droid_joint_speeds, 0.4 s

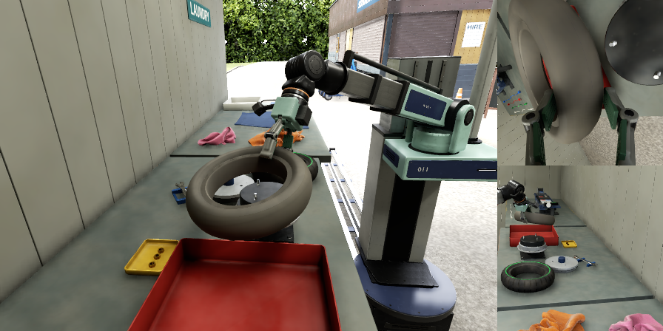R joints 54 106 94 94 16 -72 66, 540 -569 217, 53 -29 -79, -68 41 -61, 59. Torso joints 528. Base. Camera 1134 -547 429, -93 -13 -36, -12 99 -3

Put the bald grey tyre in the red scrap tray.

[-0.33, -0.08, 0.090, 0.090, -0.42, -0.06, 0.61, 0.49, 0.000, 0.000, 0.000, 0.000]
